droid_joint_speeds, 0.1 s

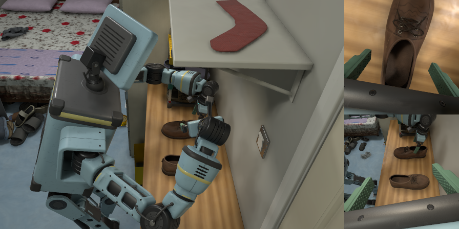R joints 98 53 -33 101 -56 91 -36, 443 -215 446, 5 81 -58, 99 3 12, 110. L joints 99 22 -77 62 84 -104 -149, 566 186 104, -26 3 -96, 15 99 -1, 109. Torso joints 450. Base. Camera 169 -976 1152, 17 75 -64, 98 -18 5

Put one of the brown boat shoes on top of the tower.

[0.00, 0.00, 0.00, 0.01, 0.00, 0.00, 0.01, 0.00, -0.17, -0.27, -0.09, -0.57, -0.06, 0.03, -0.31, 0.01, 0.000, 0.000, 0.000, 0.00]
